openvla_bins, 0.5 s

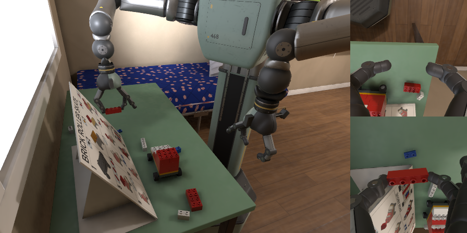R -255 -36 852, 3 91 42, 90 -21 39, 57, tips 0 -39 145, 23 82 144, 0 35 146, -23 83 143. L 237 105 635, -4 86 51, 32 49 -81, 50, tips 0 35 130, 23 -102 129, 0 -33 132, -23 -102 129. Base. Camera 530, 5 -86 -50

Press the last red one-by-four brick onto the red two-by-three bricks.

193 138 76 127 137 134 85 128 128 128 128 128 128 128 128 128 128 128 128 128 128 128 128 128 128 99 128 128 128 128 128 128 128 128 128 128 128 128 128 128 128
